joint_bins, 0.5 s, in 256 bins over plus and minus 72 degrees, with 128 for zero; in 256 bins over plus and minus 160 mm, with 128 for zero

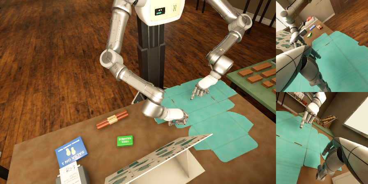R joints 35 38 -41 73 97 -50 -64, 663 -191 837, 8 25 -97, 30 92 26, 22, tips 15 24 122, 17 77 124, 7 47 81, -11 43 72. L joints 43 38 -71 99 68 -43 -24, 538 36 842, 0 -2 -100, -8 100 -2, 73, tips 9 10 133, 16 -110 135, 6 -47 80, -11 -43 72. Torso joints 867. Base. Camera 1080 -537 1595, -68 21 -70, 37 93 -8

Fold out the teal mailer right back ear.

128 127 128 127 128 128 127 53 128 128 128 128 128 128 128 128 128 128 128 128 126 125 126 120 129 132 122 179 128 128 128 128 128 128 128 128 128 128 128 128 128 128 128 128
